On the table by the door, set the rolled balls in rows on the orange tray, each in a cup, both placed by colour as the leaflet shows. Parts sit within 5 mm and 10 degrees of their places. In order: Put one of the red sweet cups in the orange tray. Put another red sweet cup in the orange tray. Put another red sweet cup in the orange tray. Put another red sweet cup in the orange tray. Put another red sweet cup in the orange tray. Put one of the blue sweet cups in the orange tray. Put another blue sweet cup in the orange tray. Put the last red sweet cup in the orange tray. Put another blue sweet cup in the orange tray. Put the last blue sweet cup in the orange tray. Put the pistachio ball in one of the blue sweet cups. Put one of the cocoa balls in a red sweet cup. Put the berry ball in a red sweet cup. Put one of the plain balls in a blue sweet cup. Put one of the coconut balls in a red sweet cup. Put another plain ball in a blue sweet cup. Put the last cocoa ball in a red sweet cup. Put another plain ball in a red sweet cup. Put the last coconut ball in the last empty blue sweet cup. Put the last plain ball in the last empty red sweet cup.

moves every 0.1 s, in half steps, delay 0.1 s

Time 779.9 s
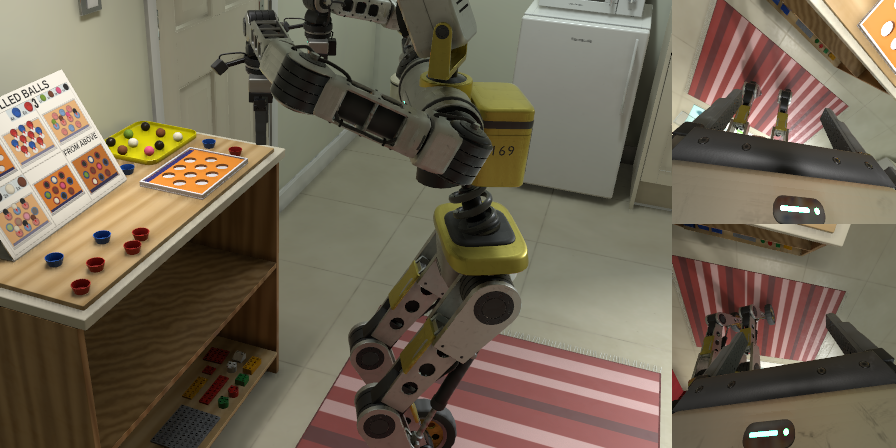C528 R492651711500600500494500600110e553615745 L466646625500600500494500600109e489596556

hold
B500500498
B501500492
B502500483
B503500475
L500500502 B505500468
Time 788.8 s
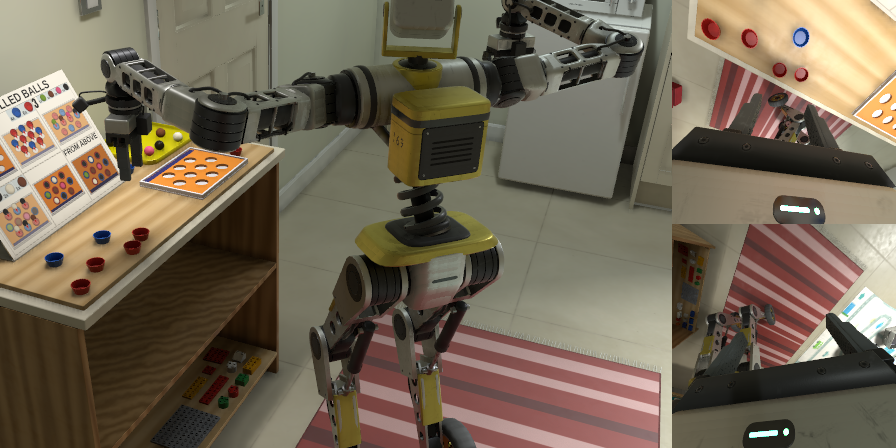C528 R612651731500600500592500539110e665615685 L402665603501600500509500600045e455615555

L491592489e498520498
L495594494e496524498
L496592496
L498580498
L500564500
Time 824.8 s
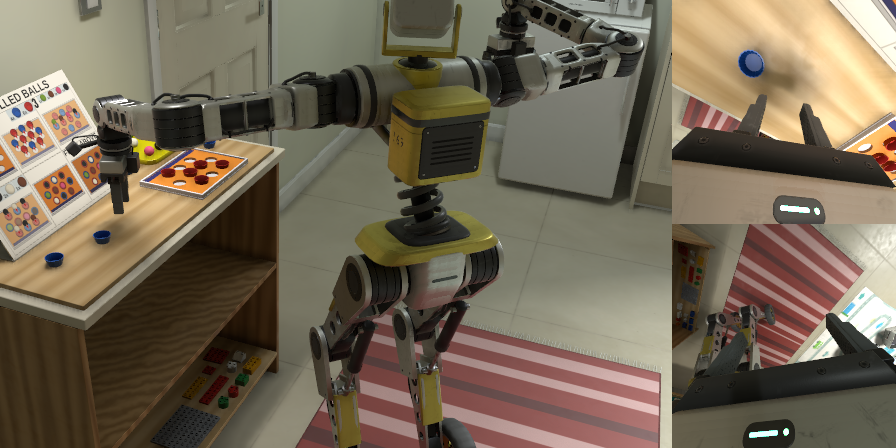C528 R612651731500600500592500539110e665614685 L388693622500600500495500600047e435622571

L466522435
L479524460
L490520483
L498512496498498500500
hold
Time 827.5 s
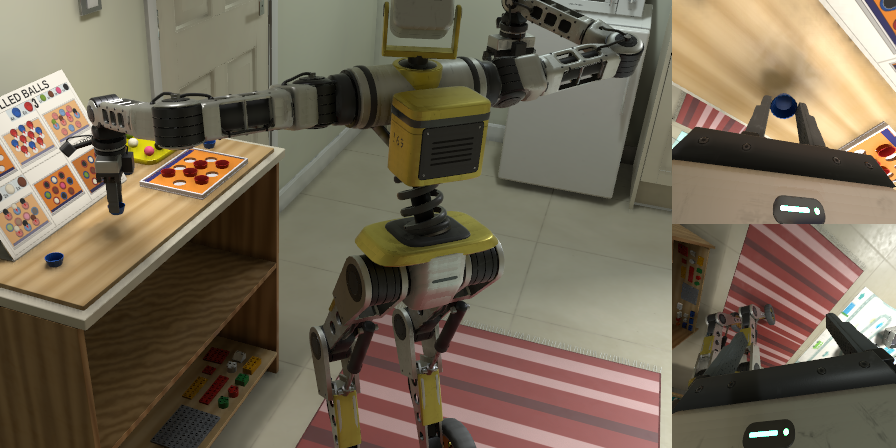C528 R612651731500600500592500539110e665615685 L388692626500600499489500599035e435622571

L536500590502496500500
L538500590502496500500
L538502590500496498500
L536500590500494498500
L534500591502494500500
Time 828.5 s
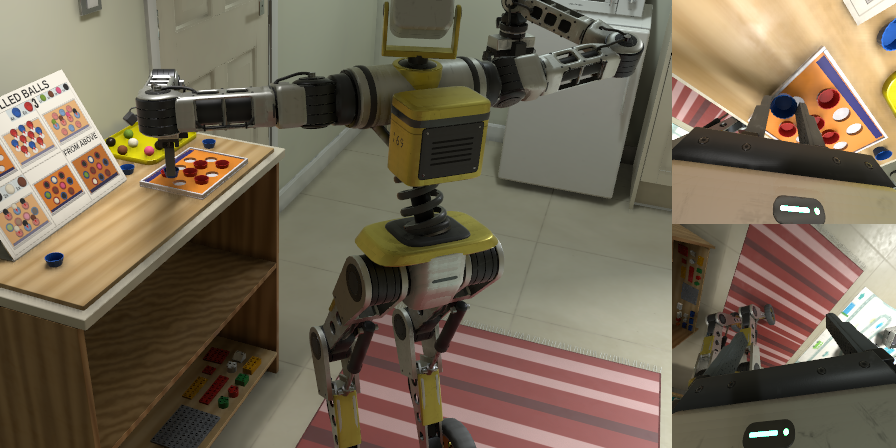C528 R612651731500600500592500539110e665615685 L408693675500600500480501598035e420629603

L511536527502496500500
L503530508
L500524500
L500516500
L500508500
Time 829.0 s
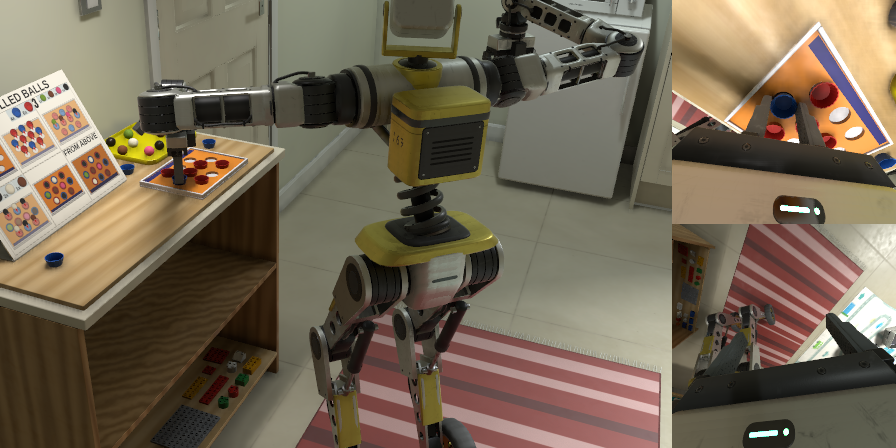C528 R612651731500600500592500539110e665615685 L410702681500600500478500598035e419631610

hold
hold
L500500500500500500510
L500500500500500500507
hold
hold
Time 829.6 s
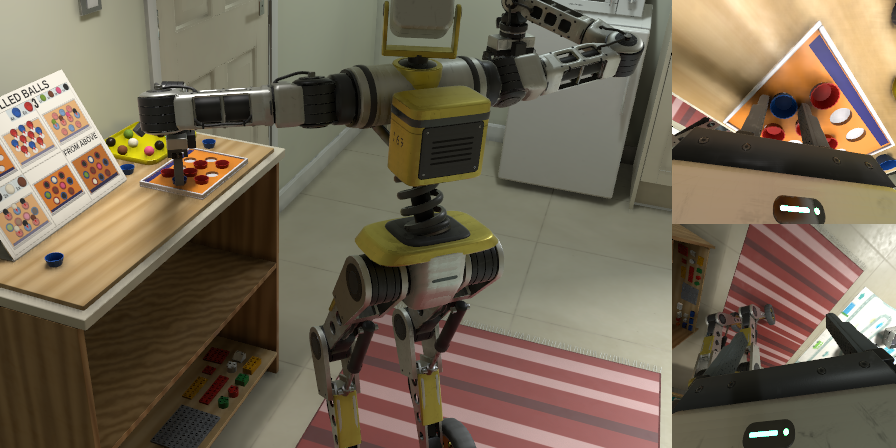C528 R612651731500600500592500539110e665614685 L410702681500600500478500598042e419632610

L500492498
L500474498498498500500
L490460483500496500500
L477458454500496500500
L466468429500494500505
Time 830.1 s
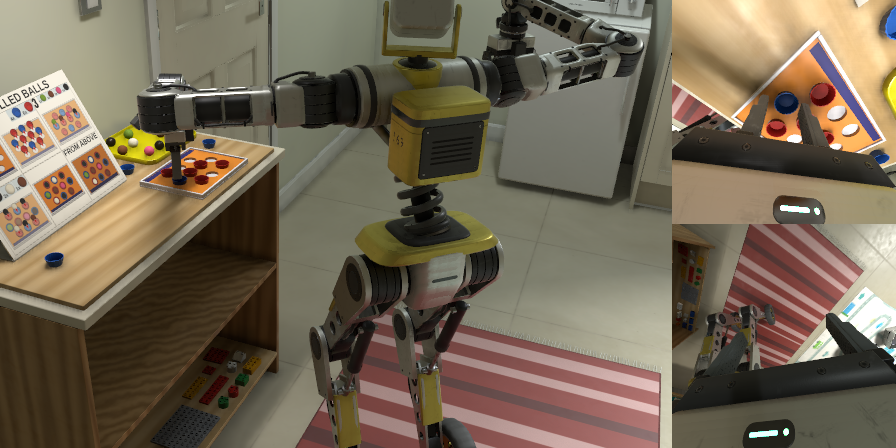C528 R612651731500600500592500539110e665614685 L408696678500600500476500597042e419630608

L460484416500494500500
L458496410500494500500
L455500408500492500500
L455500408498492500500
L455500408498494500500
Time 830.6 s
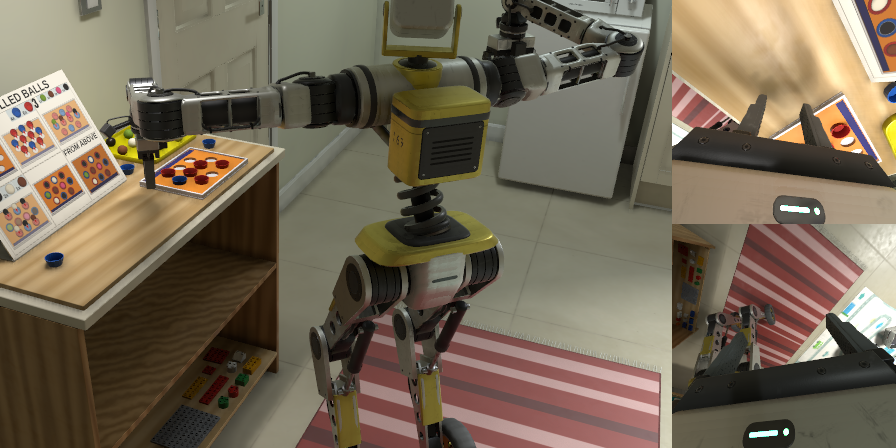C528 R612651731500600500592500539110e665615685 L397693653500600500470500595047e424626589

L455500408500494500500
L455500408500494500500e527494453
L455500408500494500500e524500461
L458500410500494500500
L455500408498492500500
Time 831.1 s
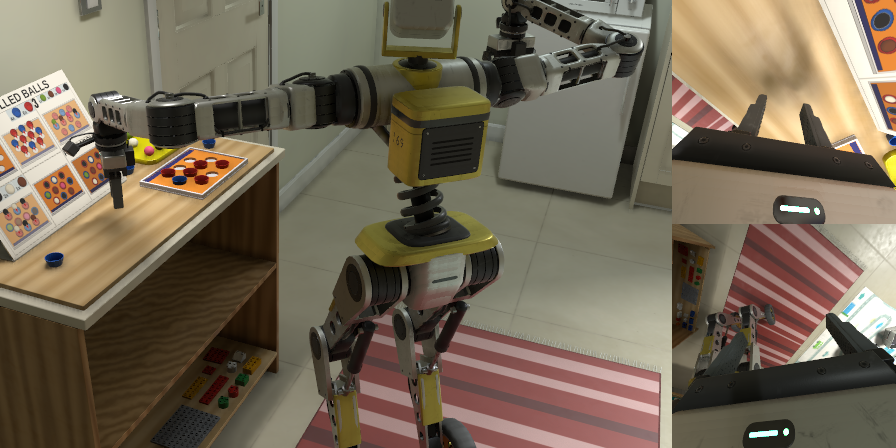C528 R612651731500600500592500539110e665615685 L384693628500600500465500594047e431623576

L455500408498492500500
L455500408500494500500
L455500408500494502500
L455500408498494502500
L456502410498494500500
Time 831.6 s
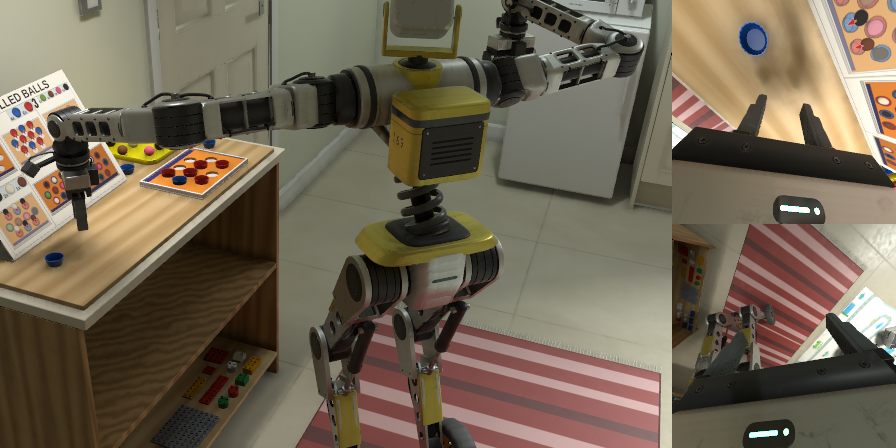C528 R612651731500600500592500539110e665615685 L372693602500600500459500591047e435622571

L461510420500494500500e491516507
L471522437500492500500e493518509
L482526462e493508511
L490520483
L498512498
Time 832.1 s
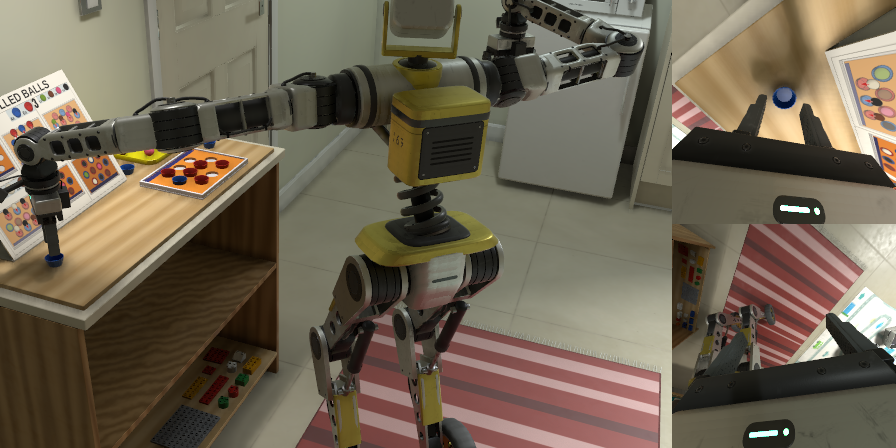C528 R612651731500600500592500539110e665615685 L364697585500600500454500589047e433624573

hold
L502502500
hold
hold
L500514500
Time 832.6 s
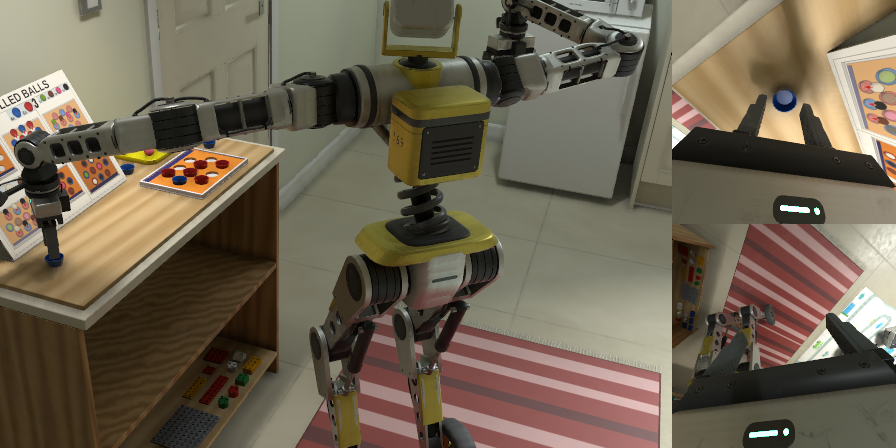C528 R612651731500600500592500539110e665614685 L364698585500600500454500589047e433624573

L500528500
L498524502
L498512502
L500504500
hold
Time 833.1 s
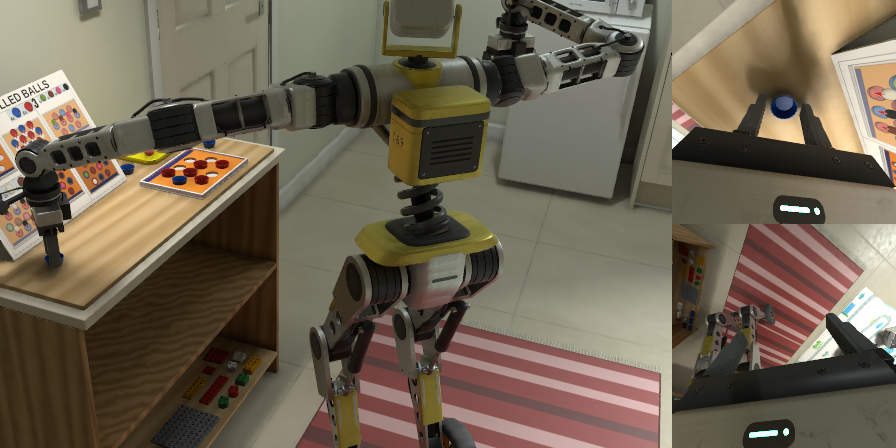C528 R612651731500600500592500539110e665614685 L364703585500600500454500589047e432625575

hold
L500500500500500500485
hold
hold
hold
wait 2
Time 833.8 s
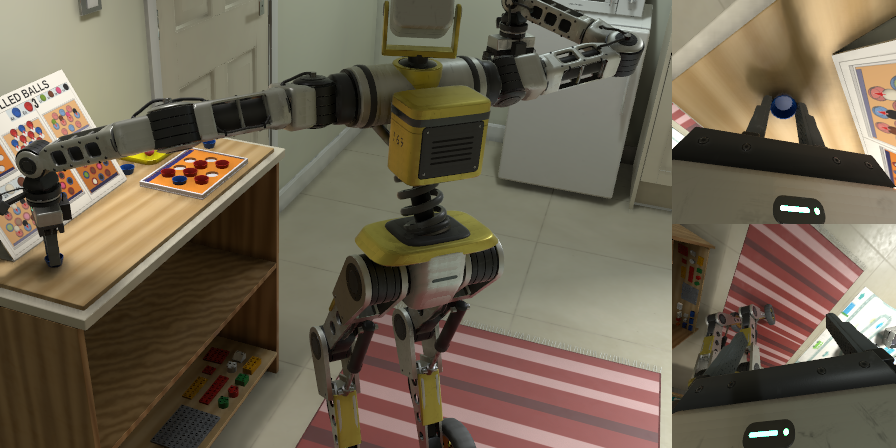C528 R612651731500600500592500539110e665614685 L364703585500600500454500589034e432625575

L500486500
L500470504
L506456521500502500500
L515452541500506500500
L524464566500506500500
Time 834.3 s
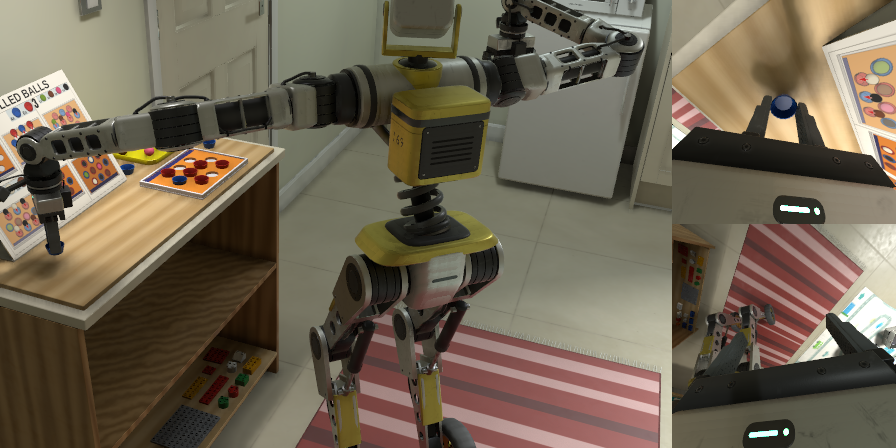C528 R612651731500600500592500539110e665614685 L365696589500600500455500589034e433624573

L530482585500504500500
L533494595500506500500e496504504
L535498597500506500500
L535500597500504500500
L533502595500506498500
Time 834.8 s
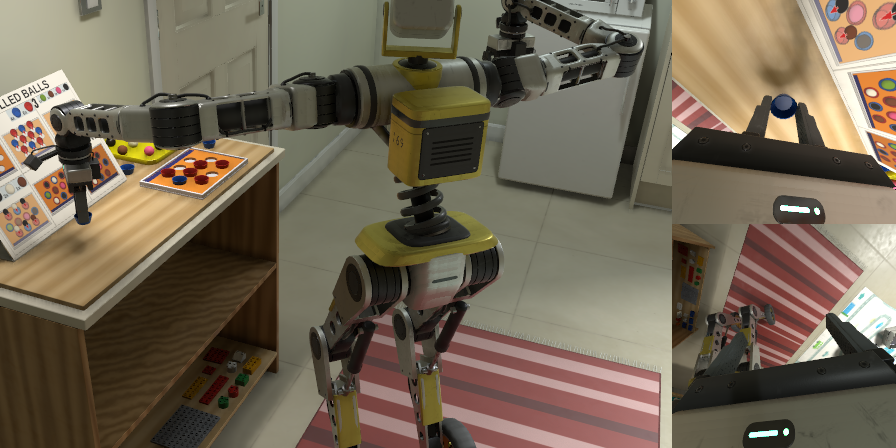C528 R612651731500600500592500539110e665615685 L374692613499600499460500592034e433623573

L533500595502506498500
L533500595502504500500
L535500595500506500500
L535502595500506500500
L533502597502506500500
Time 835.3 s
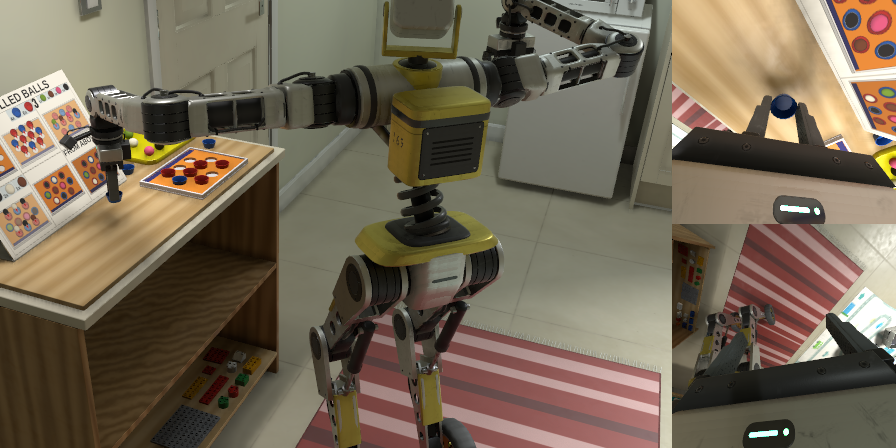C528 R612651731500600500592500539110e665615685 L383692639500600499465501594034e427624582

L533500597502506500500
L533500595500506500500
L535500595
L533500595502504500500
L533500595500506500500e484510574
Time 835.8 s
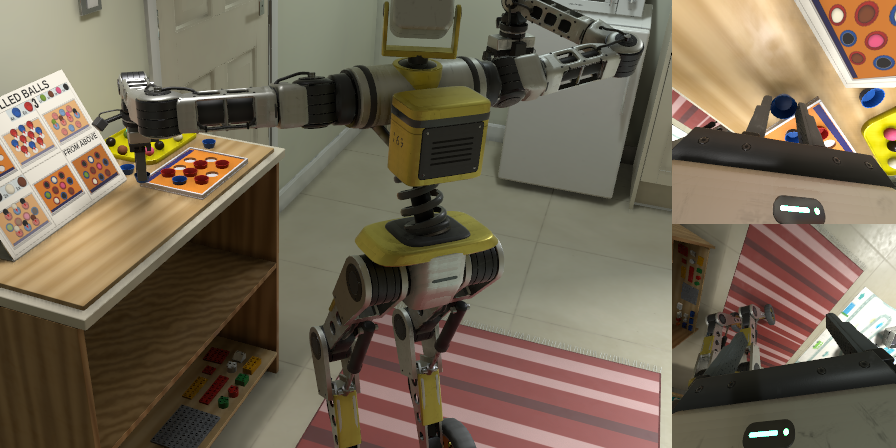C528 R612651731500600500592500539110e665615685 L392692666500600500469500595034e421628598

L533500595500506500500e489506578
L533500595502506500500
L533502595500506500500
L532506591500506500500
L527522577502506500500
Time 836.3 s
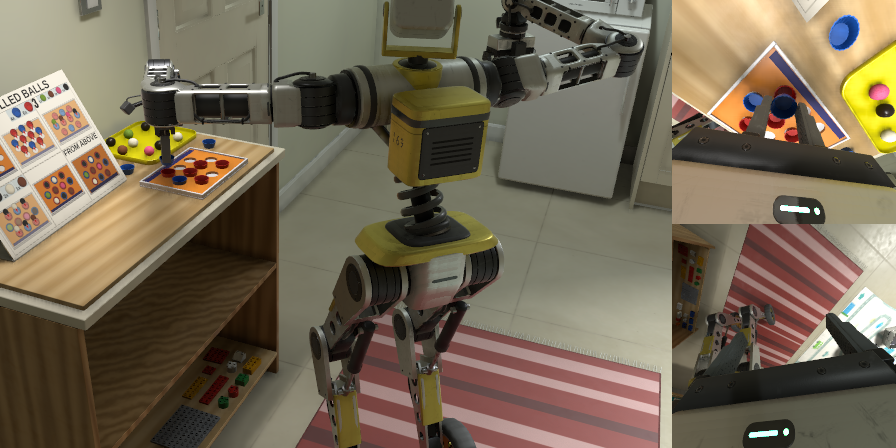C528 R612651731500600500592500539110e665615685 L401692693500600499475501597034e418631620

L521536558502504500500
L512538531500504500500
L503532508
L500522498
L500514500
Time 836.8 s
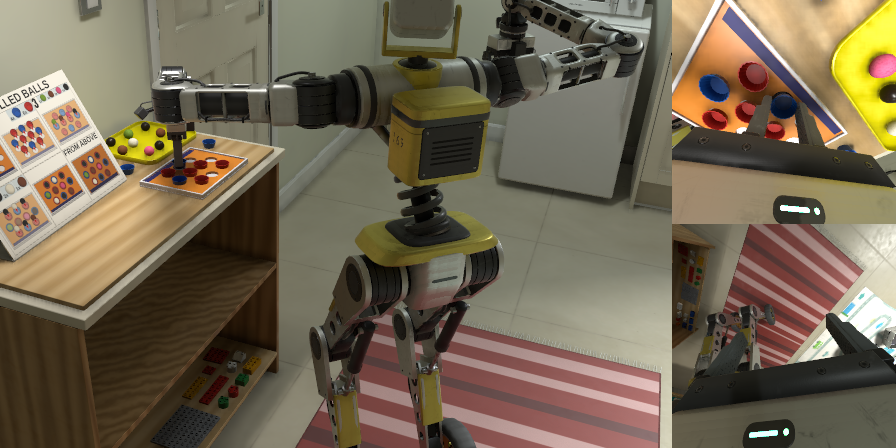C528 R612651731500600500592500539110e665615685 L405701703500600500478501598034e420635633

L500508500
hold
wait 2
L500502500500500500508
hold
hold
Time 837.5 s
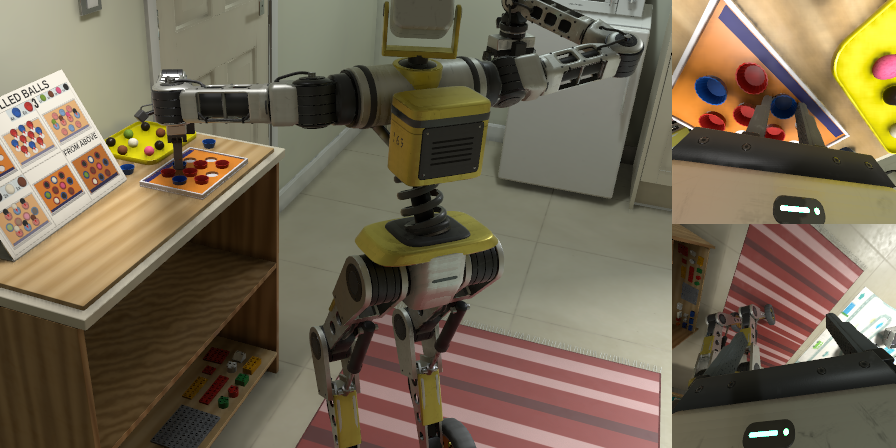C528 R612651731500600500592500539110e665615685 L405702703500600500478500598041e420636633

hold
L500498500
L500488500500504500500
L500476500500510502500
L500462500500520502500
L500452498500530502500
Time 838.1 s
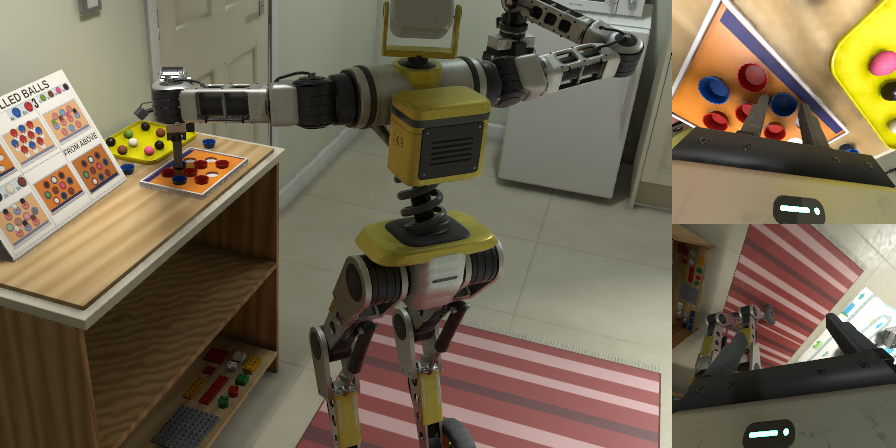C528 R612651731500600500592500539110e665615685 L405700703500600500482500598042e420635633

L504444496500536502500
L505442493502536504500
L511444489502536504500
L516448482500536502500
L523454475500536502500
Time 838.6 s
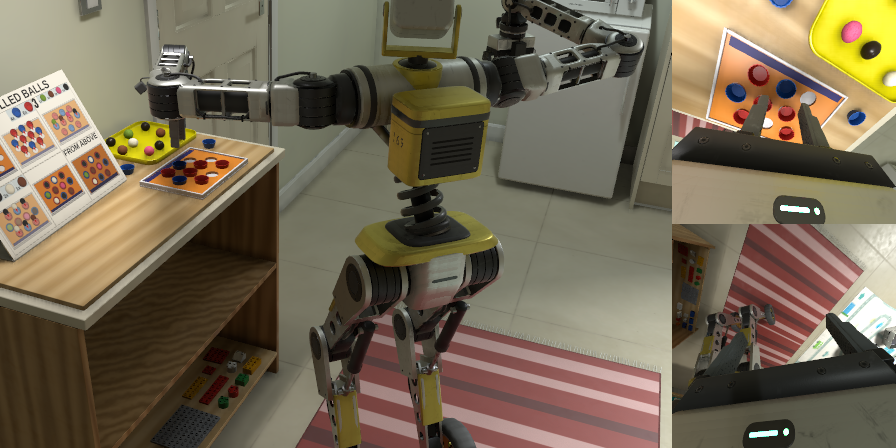C528 R612651731500600500592500539110e665615685 L407685701497600502515498599042e419630629

L529460471500534502500
L532470464500534502500
L536478460500536502500
L540486459500536502500
L539492457500536502500
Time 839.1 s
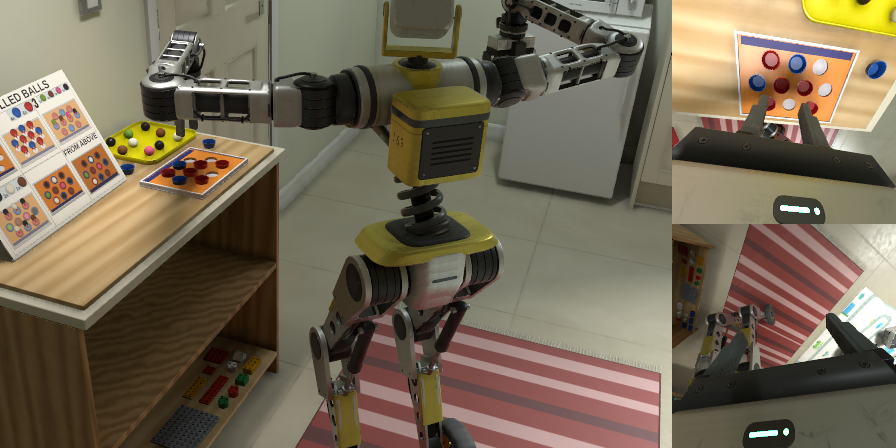C528 R612651731500600500592500539110e665615685 L415675692496600504547498588042e418627618

L539496457500536502500
L539500457500534502500
L541502457500534502500
L541500455502536502500
L539500455502536502500
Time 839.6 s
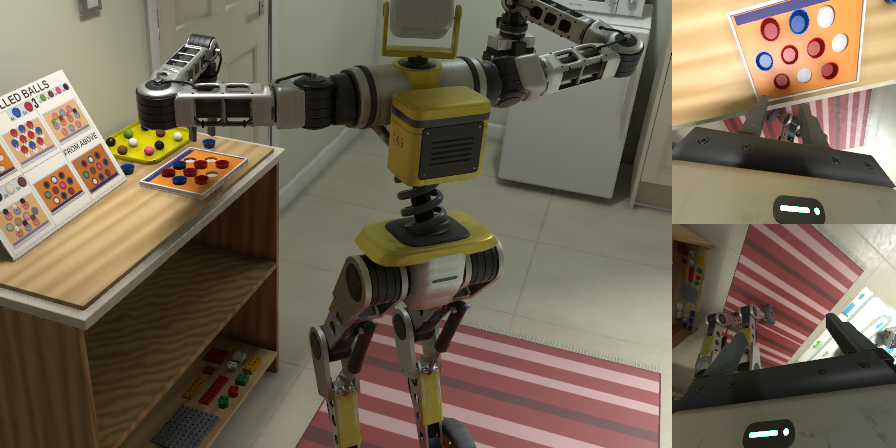C528 R612651731500600500592500539110e665615685 L426674681495600507574500567042e419627606

L537500458500534502500
L530500466500526500500
L524500477500514500500
L513500488498506500500
hold
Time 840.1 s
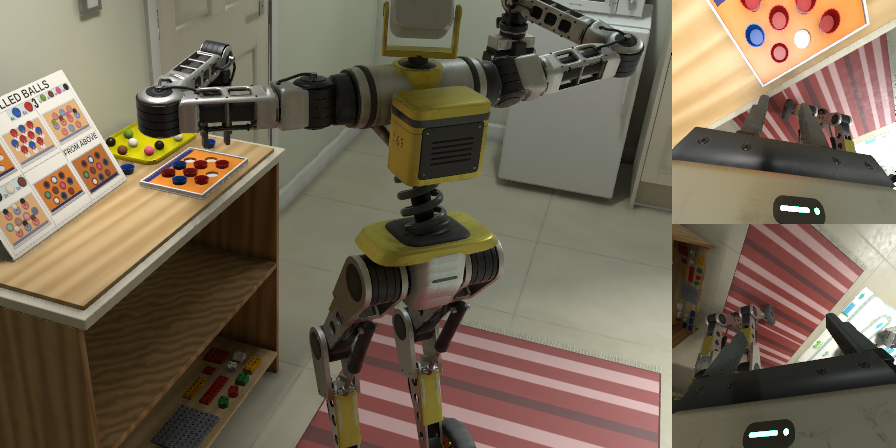C528 R612651731500600500592500539110e665615685 L435674670495599510589500545042e422626595

hold
hold
B501500501
B508500506
B520500515
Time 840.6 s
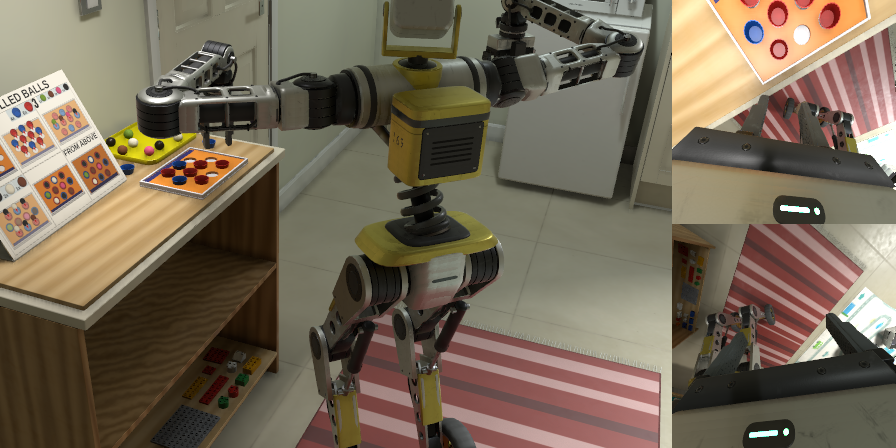C528 R612651731500600500592500539110e664615685 L435674670495600509590500544042e421626595

L498502502 B535501526
R496502504 B547502535
L498502500 B554502541
B557502543
B557502543
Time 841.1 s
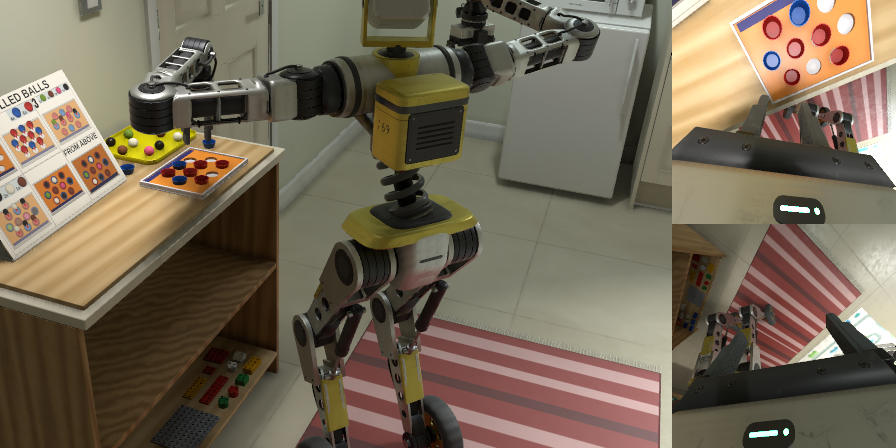C528 R588651759500600500586500550110e649615716 L421674676494600508584500555042e417626600

B553502540
B545502534
B534501525
B520500515
R504498498 L502498500 B506500507
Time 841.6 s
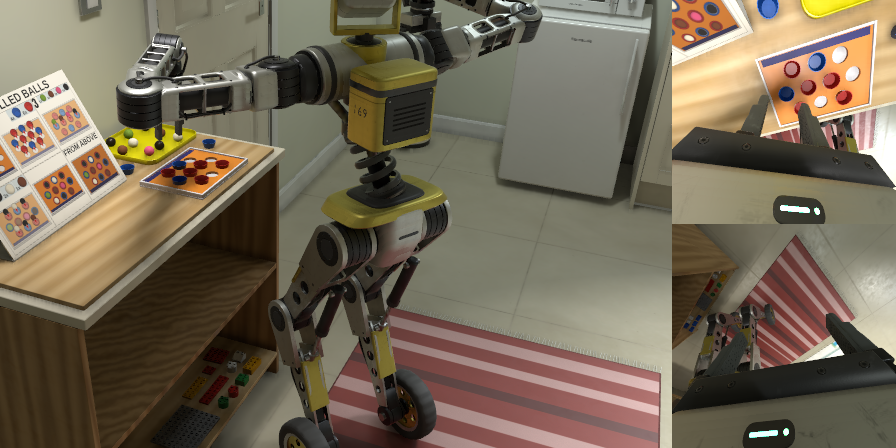C528 R559651786500600500579500561110e623615753 L404674682494600507576500565042e410626606

B499500506
B498500513
B500500522
L498502500 B501500531
R498500500 B501500539
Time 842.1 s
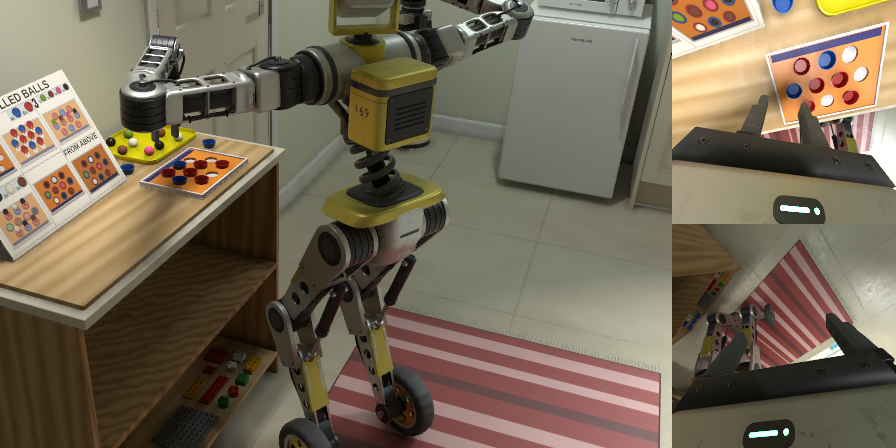C528 R553651787500600500576500565110e618615758 L404674676493600507572500569042e412626601

L500500498 B501500546
B500500553
B500500559
R500500500 B500500565
R498500500 B500500569
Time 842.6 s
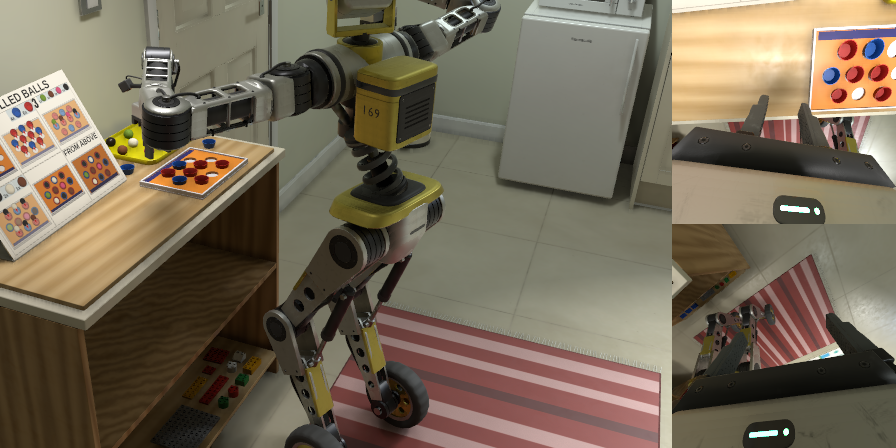C528 R529651791500600500561500579110e600615775 L405674651492600505557500582042e427626582

B500500573
L502500498 B500500577
B500500579
B500500580
B500500580
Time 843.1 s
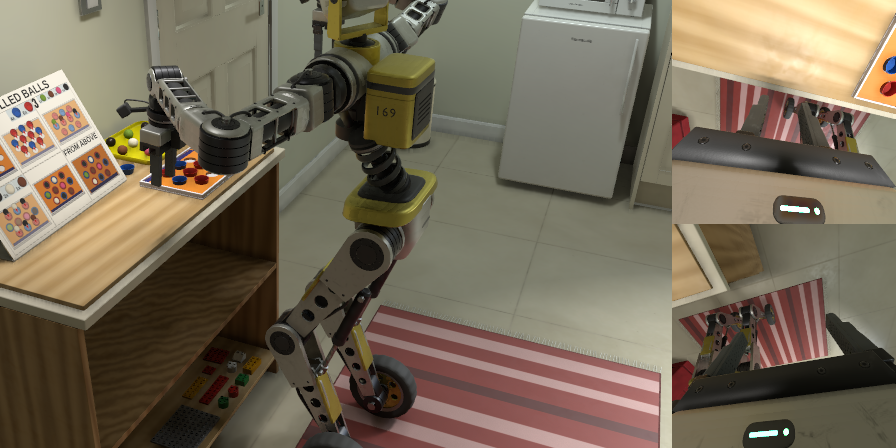C528 R493651787500600500535500593110e566615793 L416674617490600503530500595042e457626558

B500500580
B500500578
B500500575
B500500572
B500500568
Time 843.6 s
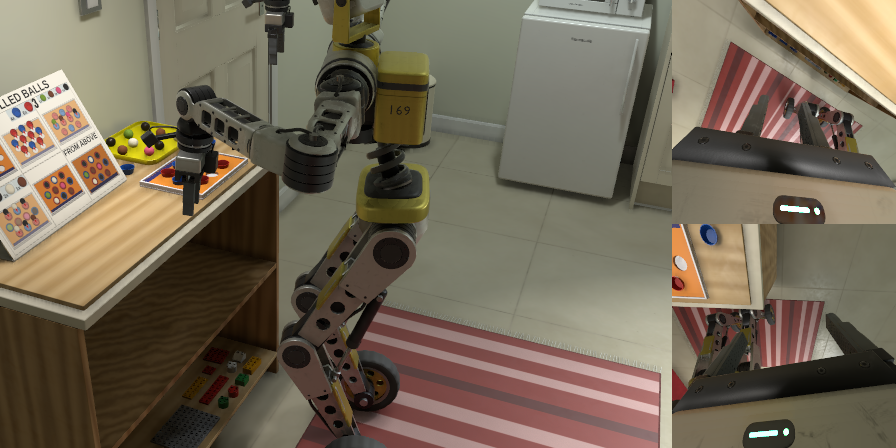C528 R460651773500600500506500600110e527615800 L436674587490600500501500600042e494626543

B500500563
L498500500 B500500558
B500500552
B500500544
B500500536
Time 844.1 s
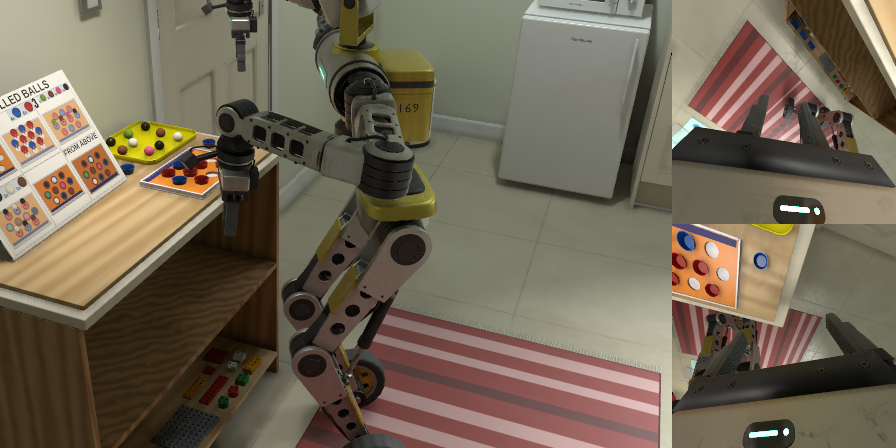C528 R438651756500600500483500599110e497615797 L457674570490600498478500598042e525626539

R502500502 B500500528
B500500521
L498500502 B500500512
hold
hold
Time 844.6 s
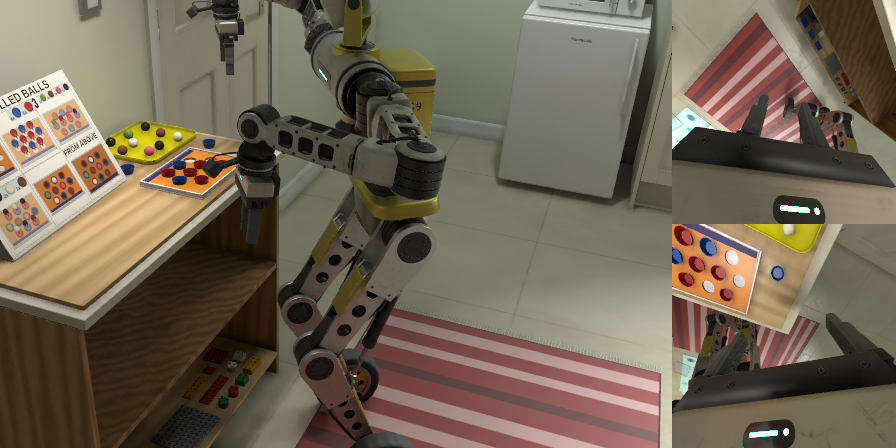C528 R432651748500600500475500597110e485615793 L465674565491600497470500595042e537626540

hold
hold
hold
R500500496498502500500
R499502490494504499500
R498504480486508498500
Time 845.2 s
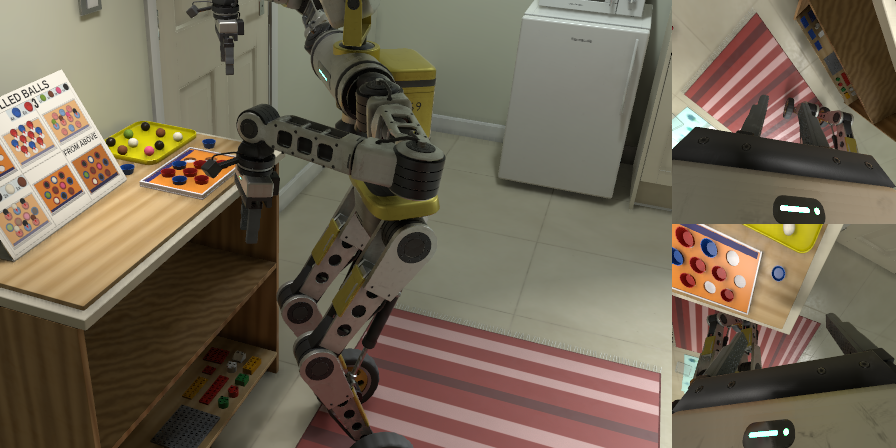C528 R432651748500600499476501597110e485615794 L465674565491600497470500595042e537626540

R495506470479512496500
R494506462475518495500
R493504453469524491500e498510502
R489498443461528490500e496512500
R485490437456534487500e496510500
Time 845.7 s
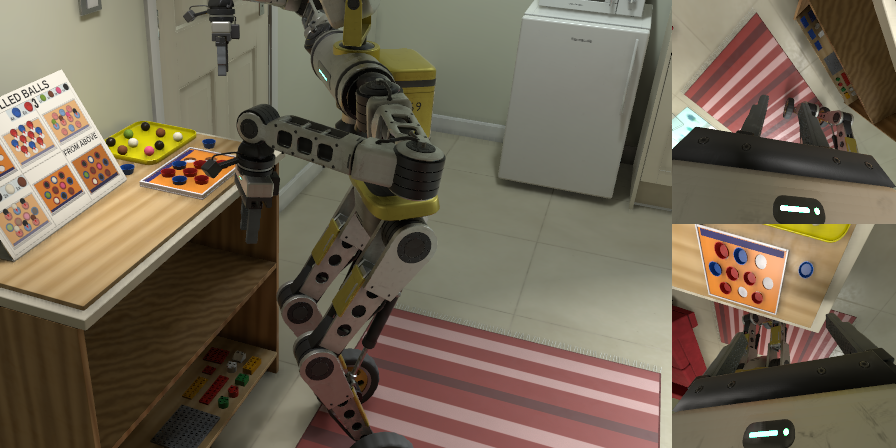C528 R430652737504597475494526596110e484616794 L465674565491600497470500595042e537626540

R480484432452538481500e494512501
R474474429447544476500e494512501
R464464432442550470500e496510500
R453452437438556465500e494512501
R440444446435562457500e494514501
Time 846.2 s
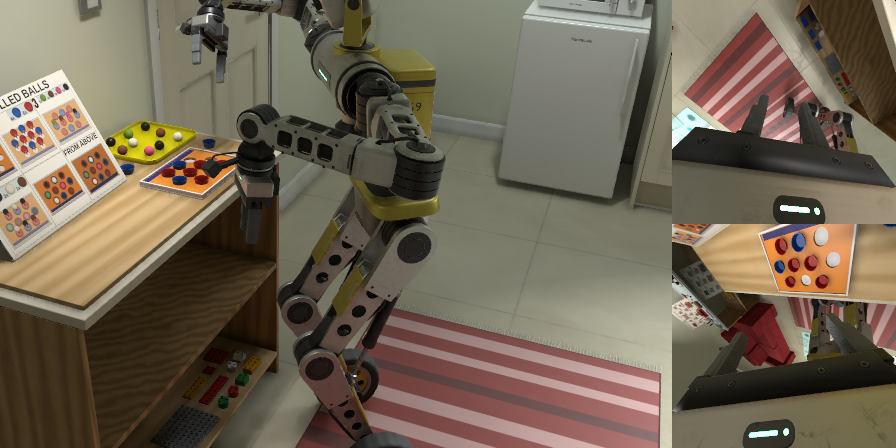C528 R423645719502571430541564566110e482620794 L465674565491600497470500595042e537626540

R425436460432564449500e492512499
R411436476431564441500e490512499
R401438493429564440500e490510499
R398444506431560443500e490508499
R403452511436556453500e488508499
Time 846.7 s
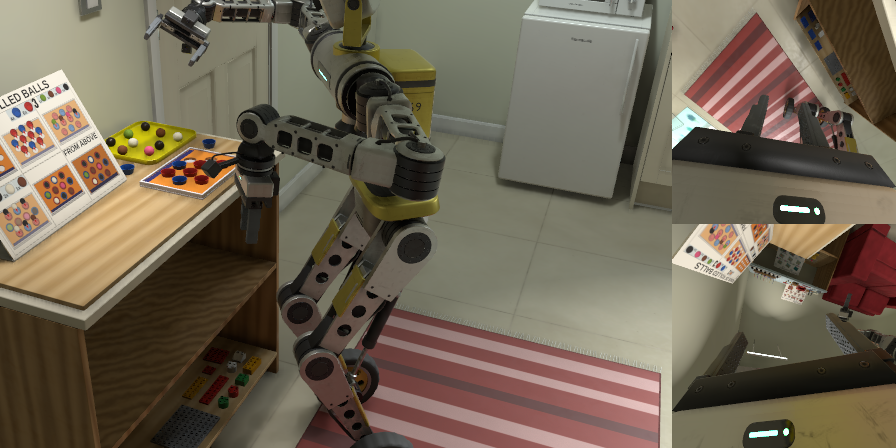C528 R399628711473520406589543484110e479623793 L465674565491600497470500595042e537626540

R411462510446550464500
R422476507456546471500
R434488503465544474500
R444504504471542475500
R451522508477542470500
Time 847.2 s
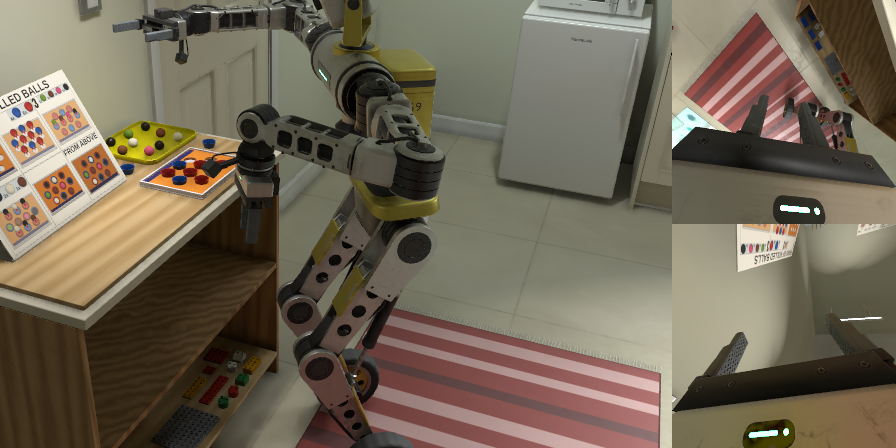C528 R377621713436495424577496436110e475626792 L465674565491600497470500595042e537626540

R459538511480540464500
R465550514483540460500
R476564517487538453500
R488578519488538447500
R500588522485538441500e481500492
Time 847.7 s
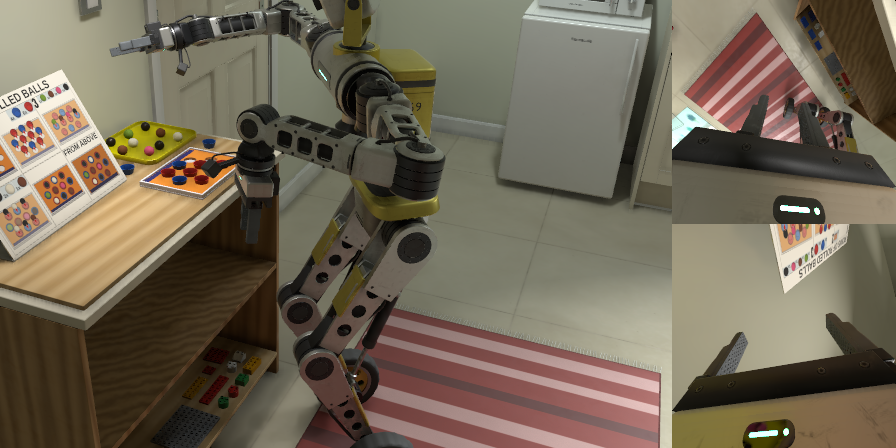C528 R368635717413515453538460417110e471628790 L465674565491600497470500595042e537626540

R511598527476540432500e481498494
R518604530461548424500e479500492
R523598530449554421500e477500491
R525582525445558428500e479498492
R524566519446558436500e481496494
